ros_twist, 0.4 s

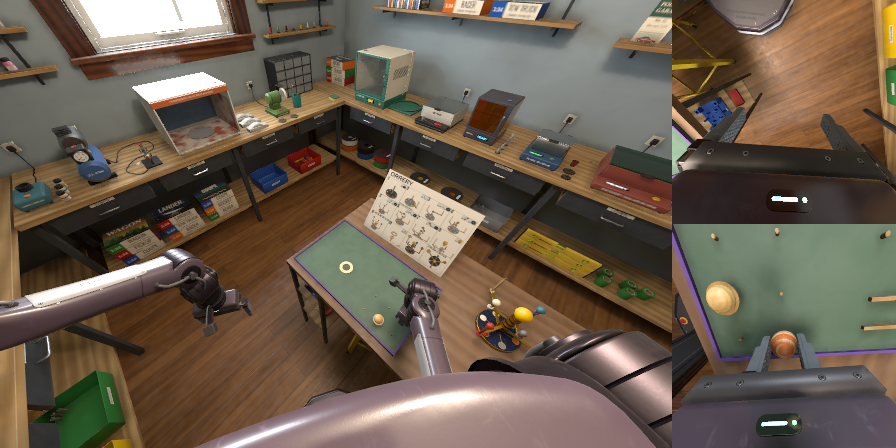R 339 -330 41, 0 0 -100, 51 -86 0, 36. L 458 234 139, 0 0 -100, 0 100 0, 110. Base. Camera 131 -20 854, 64 -17 -75, -26 -97 0

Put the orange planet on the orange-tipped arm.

right_twist: {linear: {x: -0.001, y: -0.002, z: 0.056}, angular: {x: 0.00, y: 0.00, z: -0.04}}
right_gripper: {position: 0.000}
left_twist: {linear: {x: 0.000, y: 0.000, z: 0.000}, angular: {x: 0.00, y: 0.00, z: 0.00}}
left_gripper: {position: 0.110}
cmd_vel: {linear: {x: 0.000, y: 0.000}, angular: {z: 0.000}}
